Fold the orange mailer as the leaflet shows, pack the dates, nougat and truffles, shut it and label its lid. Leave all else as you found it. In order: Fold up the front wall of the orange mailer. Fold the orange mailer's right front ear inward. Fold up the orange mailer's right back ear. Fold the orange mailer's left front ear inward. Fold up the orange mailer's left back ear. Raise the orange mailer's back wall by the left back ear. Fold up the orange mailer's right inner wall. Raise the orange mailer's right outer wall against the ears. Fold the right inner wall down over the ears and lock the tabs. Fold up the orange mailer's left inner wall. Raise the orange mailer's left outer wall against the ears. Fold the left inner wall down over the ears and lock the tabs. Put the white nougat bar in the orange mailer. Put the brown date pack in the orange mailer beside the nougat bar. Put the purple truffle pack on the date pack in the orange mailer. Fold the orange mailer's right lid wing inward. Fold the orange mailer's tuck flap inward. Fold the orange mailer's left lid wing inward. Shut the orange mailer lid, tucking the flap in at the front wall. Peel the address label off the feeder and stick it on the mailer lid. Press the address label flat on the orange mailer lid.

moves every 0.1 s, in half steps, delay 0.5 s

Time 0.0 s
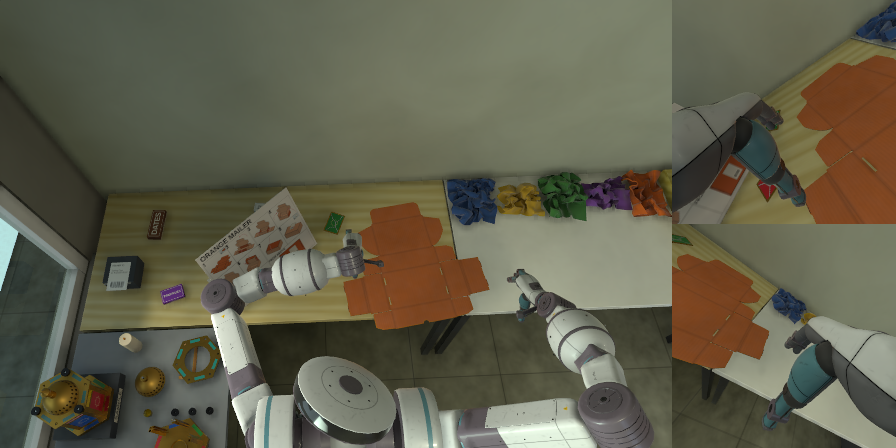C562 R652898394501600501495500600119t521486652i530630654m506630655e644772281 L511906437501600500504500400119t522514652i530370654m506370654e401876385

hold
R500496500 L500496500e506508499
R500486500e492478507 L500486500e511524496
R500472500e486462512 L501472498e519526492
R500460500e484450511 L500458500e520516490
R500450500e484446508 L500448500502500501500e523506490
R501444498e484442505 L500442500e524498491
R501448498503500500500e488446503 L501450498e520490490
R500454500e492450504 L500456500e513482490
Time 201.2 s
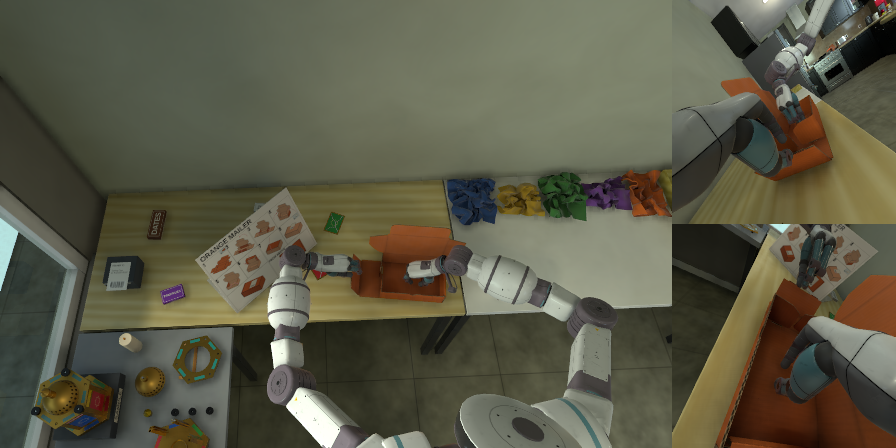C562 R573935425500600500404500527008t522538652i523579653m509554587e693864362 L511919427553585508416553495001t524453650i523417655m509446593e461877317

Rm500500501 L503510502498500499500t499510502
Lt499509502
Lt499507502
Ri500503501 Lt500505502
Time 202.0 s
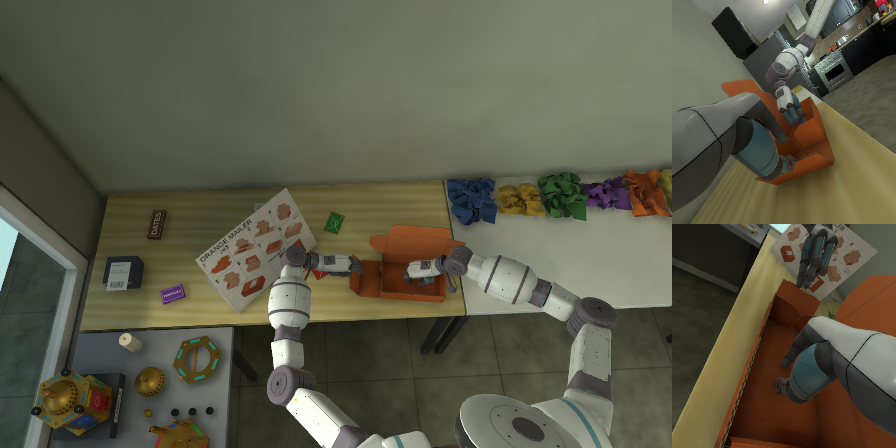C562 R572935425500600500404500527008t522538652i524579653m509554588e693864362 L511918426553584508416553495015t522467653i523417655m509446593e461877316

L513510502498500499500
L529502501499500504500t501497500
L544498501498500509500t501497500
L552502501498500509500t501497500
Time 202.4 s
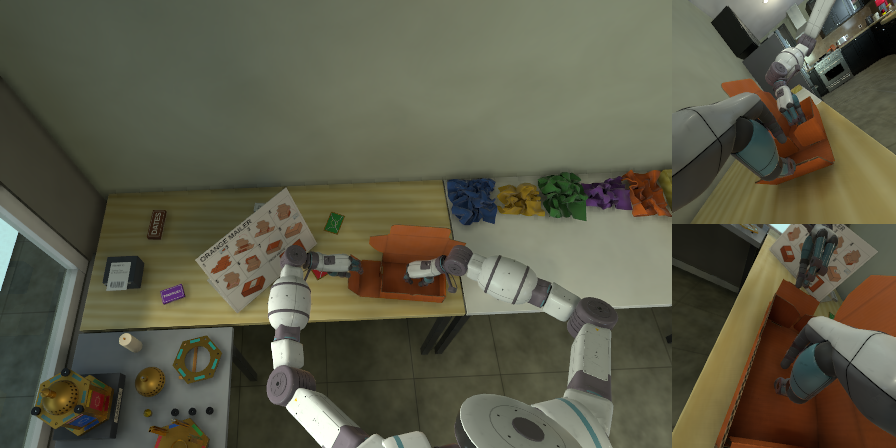C562 R572935425500600500404500527008t522538652i524579653m509554588e693864362 L511918426553585508416553495019t521471654i523417655m509446593e461877316

L554508501497500508500
L552514501497500508500
L550520500500500507500
L546524499500500507500e506506499
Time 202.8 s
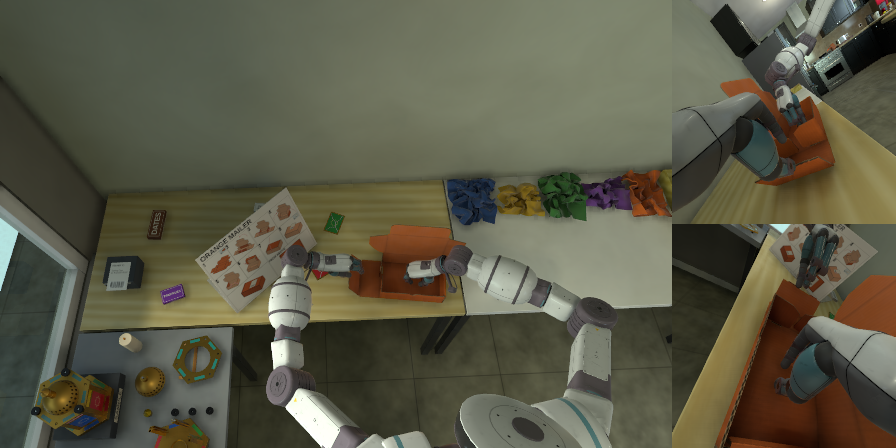C562 R572935425500600500404500527008t522538652i524579653m509554588e693864362 L514916426550586508414551494018t521469654i523417655m509446593e460877316

L543528499498500506500t499505500e506506502
L537530500t499504500e512510501
L533536499500500500500t499503500e514516498
L529540501
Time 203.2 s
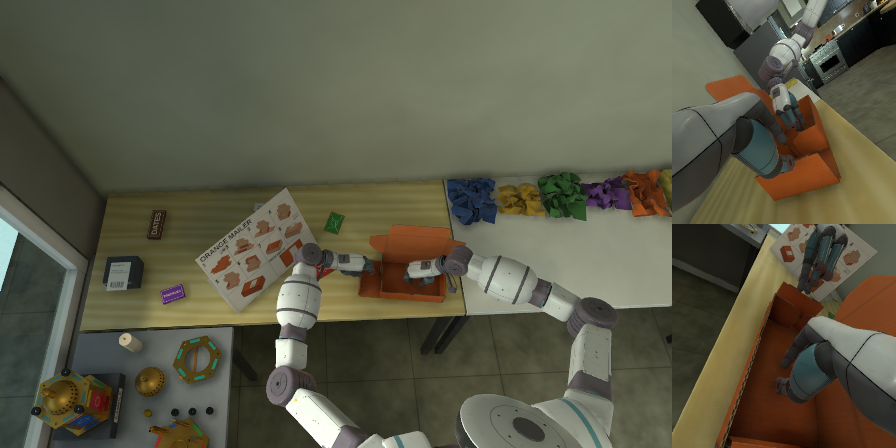C562 R573935425500600500404500527008t522538652i524579653m509554588e693864362 L524916425544590507410544494012t522464653i523417655m509446593e461878316

L522538501
L512526501
hold
L499504504t501500500
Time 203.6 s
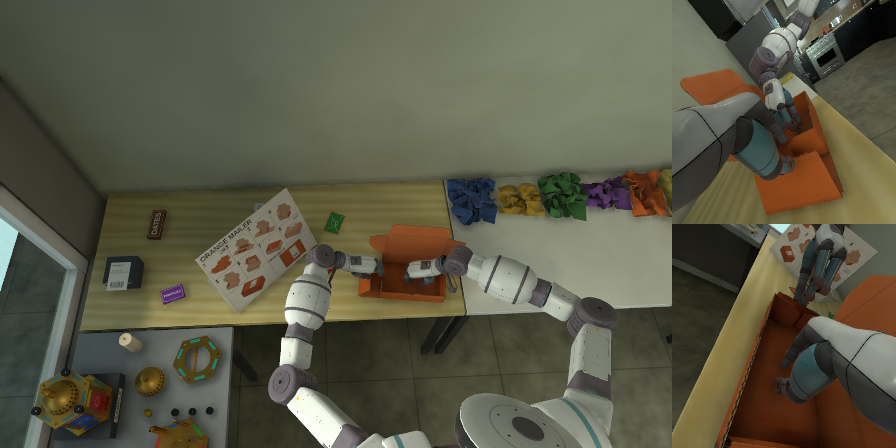C562 R573935425500600500404500527008t522538652i524579653m509554588e693864362 L532921425540591506409541494016t521468653i523417655m509446593e463879316

Lt501499500
hold
Ri499503501
Lt501499500
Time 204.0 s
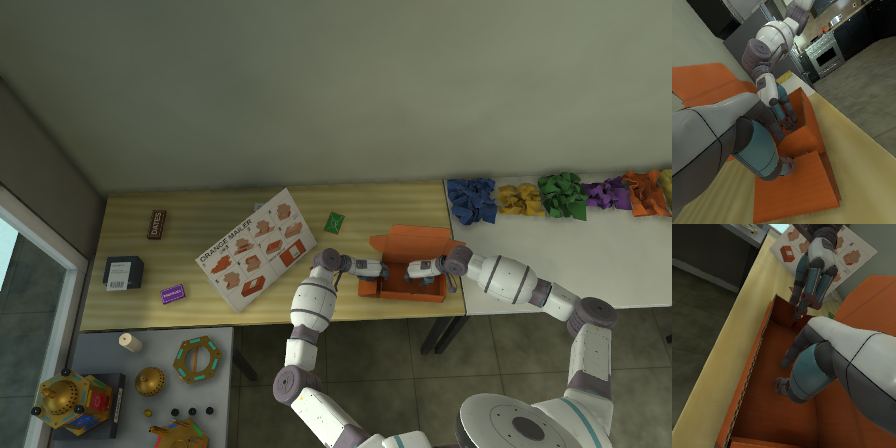C562 R573935425500600500404500527008t522538652i524579653m509554588e693864362 L536926424540591507409541494018t521469653i523416655m509446593e465881316

Lt501500500i500499500
L494494505t501503500i500497500
L485480506499500502500t501501500i500499500
L475474506t501505500i500496500
L474482505499500504500t500509500i499493500
L474492505500500500500t500511500i499493500
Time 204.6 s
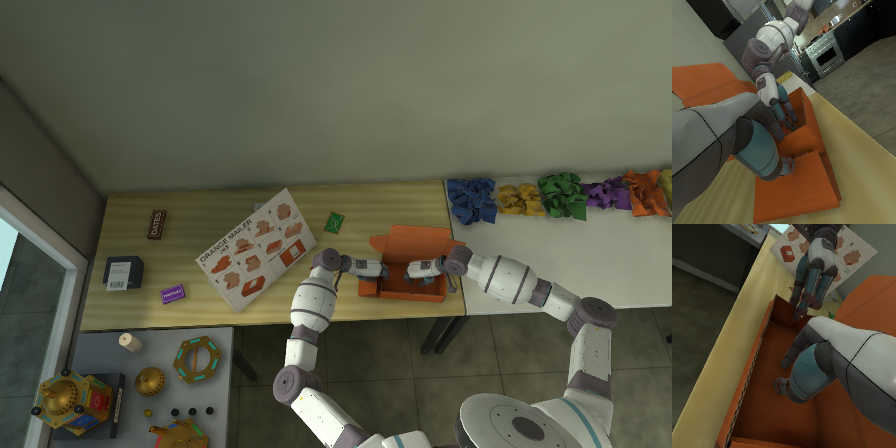C562 R572935425500600500404500527008t522538652i524579653m509554588e693864362 L535926424540591507409541494017t521469653i523416655m509446593e465881316

L477498508499500494500t500504500i499500500
L478502506499500492500t500504500i500499500
L480502507499500492500t500505500i499496500
L478502506500500490500t500509500i500491500
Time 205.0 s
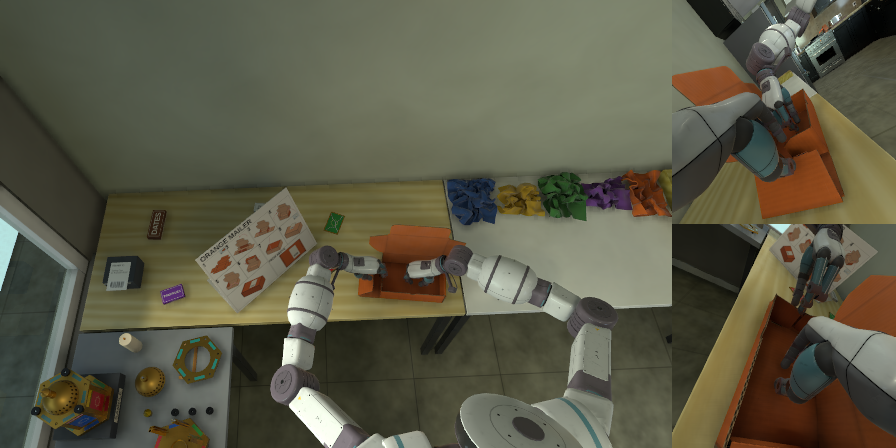C562 R572935425500600500404500527008t522538652i524579653m509554588e693864362 L531921425539592507408539494024t522473653i523412655m509446593e462879316

L479504504500500490500t500508500
L479506504500500490500t500504500i500496500
L481504506500500490500t500498500
L482506507500500490500t500499500i500496500
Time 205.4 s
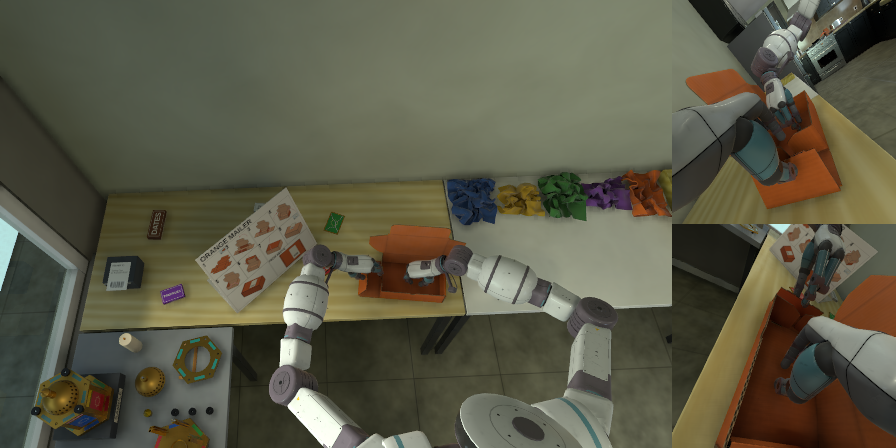C562 R572935425500600500404500527008t522538652i524579653m509554588e693864362 L527920425543590507410543494034t522481653i522408655m509446593e462879316

L482508507502500491500t500503500i500493500
L484512505500500493500
L486512505499500492500
L486512505500502490500
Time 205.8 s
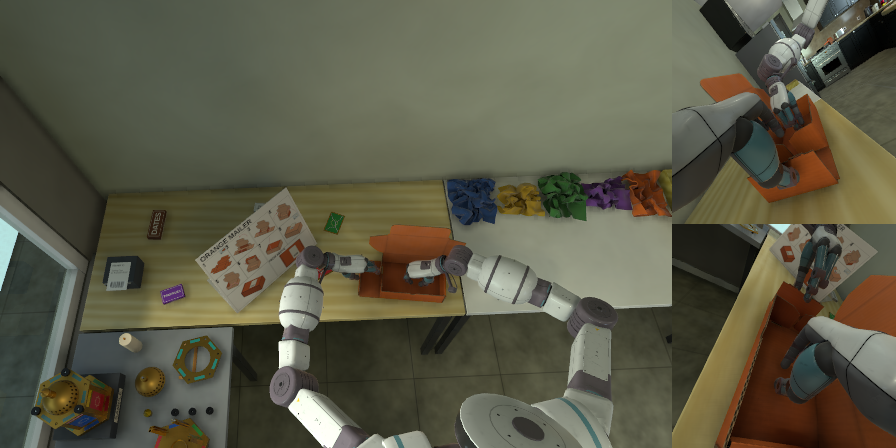C562 R572935425500600500404500527008t522538652i524579653m509554588e693864362 L523920426550587507414550494044t521487653i522401655m509446593e463880316

L486514505502502491500t500501500e505500506
L494522505500500493500t500504500i500496500
L502530504499500492500t500505500i500495500
L510536503500500490500
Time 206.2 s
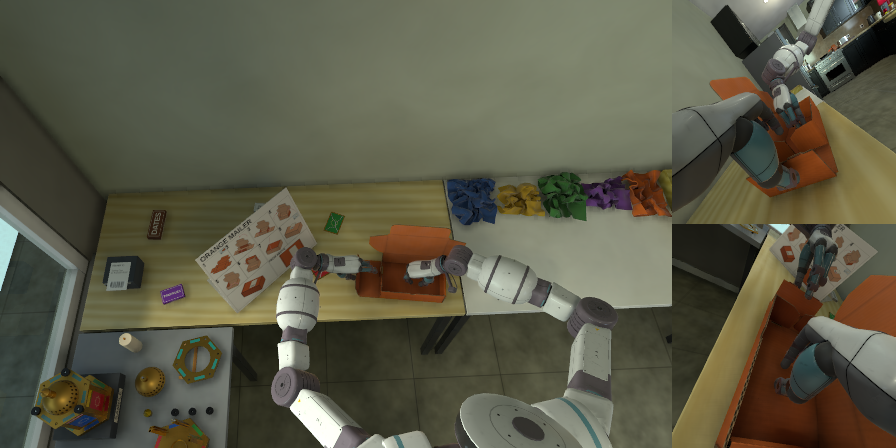C562 R572935425500600500404500527008t522538652i524579653m509554588e693864362 L520921426555583508417555494049t521490653i522394655m509446593e464881316

L510536503500500490500
Rm499500501 L506528502
Lt500501500
L502508504500500500500
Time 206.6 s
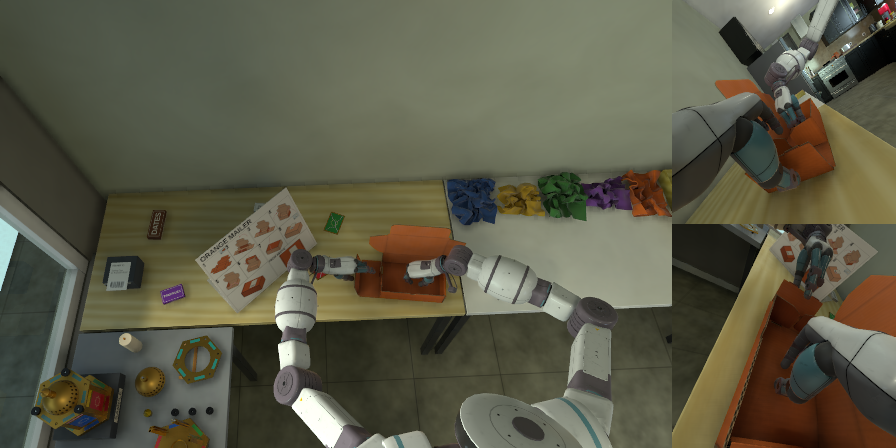C562 R572935425500600500404500527008t522538652i524579653m509554588e693864362 L518924426560579508421561495054t521493653i522391655m509446593e466882317

Lt500503500
Lt500504500
L510508503
L519508502t500505500
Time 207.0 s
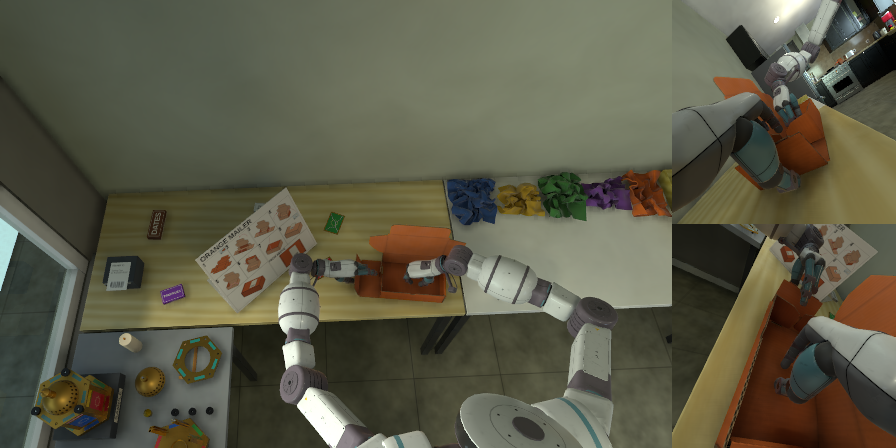C562 R572935425500600500404500527008t522538652i524579653m508554589e693864362 L520928426564577508423564495055t521493653i522389655m509446593e469884318

L527508500
L529508501
L522504501
L513500502t501501500
L508494503t502499500
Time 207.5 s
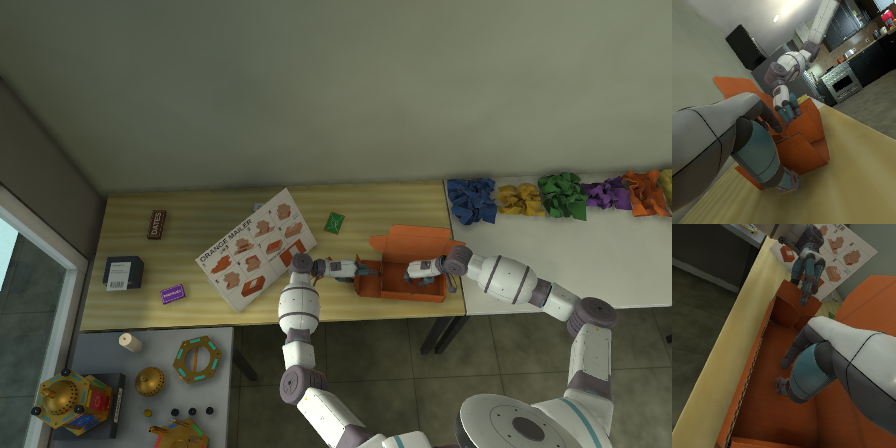C562 R572935425500600500404500527008t522538652i524579653m508554589e693864362 L521928426563577508423564495056t521494653i522389655m509446593e470885317

L506486505t502497500
L505480504t502495500e491492498
Ri499504501 L508478503t502494501
L506484502t502493501
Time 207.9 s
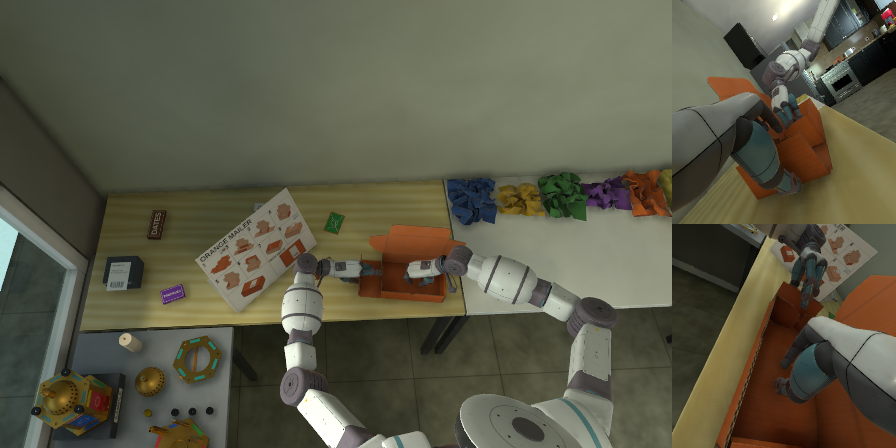C562 R572935425500600500404500527008t522538652i524579653m508554589e693864362 L525927426563577508423563495061t520499653i522389655m509446593e470886316

hold
Lt501493501
Ri500503501 L502504504t501494500
Lt501494500
